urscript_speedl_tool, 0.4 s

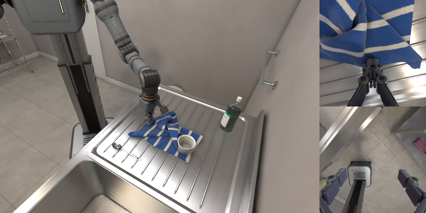R -540 400 278, 0 100 0, -96 0 -28, 106. L -20 580 548, 0 100 1, -69 0 -72, 0. Camera 601, 3 67 75, 100 -5 0

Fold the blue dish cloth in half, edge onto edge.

speedl(in_tool([0.000, 0.000, 0.000, 0.00, 0.00, 0.00]), a=5) # right
rq_move(0) # right
speedl(in_tool([0.001, 0.001, 0.003, 0.00, 0.00, 0.00]), a=5) # left
rq_move(255) # left
